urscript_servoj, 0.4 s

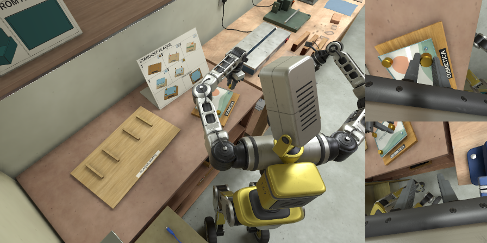R joints 89 55 -67 84 -66 88 -8, 501 -228 209, 10 58 -81, 68 -64 -37, 43. L joints 92 11 -82 59 87 -98 164, 551 61 106, 0 1 -100, -90 -43 0, 24. Torso joints 390. Base. Camera -334 401 1030, 58 -5 -81, -8 -100 0
servoj([1.5594, 0.9656, -1.1683, 1.4669, -1.1432, 1.5440, -0.1332]) # right
rq_move(155) # right
servoj([1.6000, 0.1896, -1.4295, 1.0321, 1.5145, -1.7148, 2.8556]) # left
rq_move(200) # left
set_torso([0.390])
set_base([0.000, 0.000, 0.0000])

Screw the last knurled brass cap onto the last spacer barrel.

servoj([1.5589, 0.9653, -1.1683, 1.4658, -1.1432, 1.5440, -0.1337]) # right
servoj([1.5803, 0.1908, -1.4329, 1.0323, 1.5018, -1.6971, 2.8911]) # left
rq_move(204) # left
set_base([0.000, 0.000, 0.0003])
